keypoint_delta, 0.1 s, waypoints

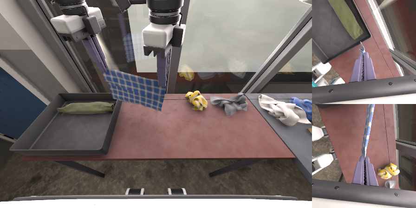R 22 214 287, 3 100 7, 35 -7 93, 3. L -203 213 373, 3 100 6, 35 -7 93, 2. Base. Head 0 49. Camera 1276, 0 75 66, 100 0 0

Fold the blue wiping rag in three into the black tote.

R469500500502500505502500495 L480500514500500497500500507 B500500500 E498500
